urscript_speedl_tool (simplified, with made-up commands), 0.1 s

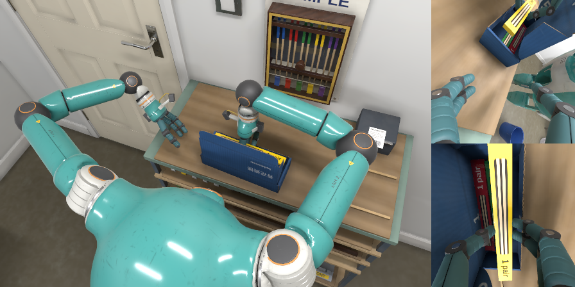R 18 910 583, -3 100 -7, 45 8 89, 25, tips 0 -21 145, 12 21 146, -12 21 146. L -209 923 644, 57 67 -47, 0 -57 -82, 97, tips 0 58 145, 12 -56 147, -12 -56 147. Base. Camera 1855, -8 83 55, 100 9 0

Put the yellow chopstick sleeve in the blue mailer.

right: speedl(in_tool([0.028, -0.050, 0.096, 0.45, -0.01, 0.00]), a=5)
right: rq_move(235)
right: set_thumb([0.000, 0.000, 0.000])
right: set_index([0.000, 0.000, 0.000])
right: set_middle([0.000, 0.000, 0.000])
left: speedl(in_tool([0.000, 0.000, 0.000, 0.00, 0.00, 0.00]), a=5)
left: rq_move(58)
left: set_thumb([0.000, 0.000, 0.000])
left: set_index([0.000, 0.000, 0.000])
left: set_middle([0.000, 0.000, 0.000])
set_base([0.000, 0.000, 0.00])
